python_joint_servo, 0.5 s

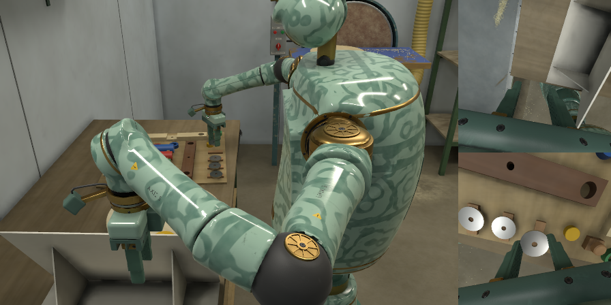R joints 15 79 -27 80 107 -85 -14, 358 -601 66, 1 -1 -100, 54 -84 1, 42. L joints 93 75 -73 117 144 -130 90, 380 370 297, -1 0 -100, 1 -100 -1, 44. Torso joints 392. Base. Camera 194 898 769, 6 -89 -45, -100 -6 -2
right.servo_j([0.261, 1.386, -0.473, 1.396, 1.859, -1.485, -0.237])
right.gripper.move(0.042)
left.servo_j([1.617, 1.318, -1.282, 2.045, 2.508, -2.277, 1.577])
left.gripper.move(0.044)
torso.move(0.392)
base.move(0.000, 0.000, 0.000)

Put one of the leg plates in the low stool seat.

right.servo_j([0.469, 1.218, -0.555, 1.616, 1.768, -1.733, 0.130])
right.gripper.move(0.031)
